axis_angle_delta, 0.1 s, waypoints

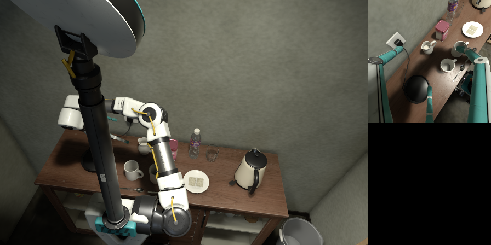R 471 169 287, 45 -41 -79, -89 -19 -41, 161, tips 0 -87 199, 75 43 200, -75 43 200. Base. Camera -344 -215 1289, 70 3 -72, 11 -99 6

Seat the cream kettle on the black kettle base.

position: -3.0 0.2 1.2; rotation: 0.63 0.34 -0.70 13.9; gripper: 16.1; index: 0.0 0.0 0.0; middle: 0.0 0.0 0.0
base: 0.0 0.0 0.0
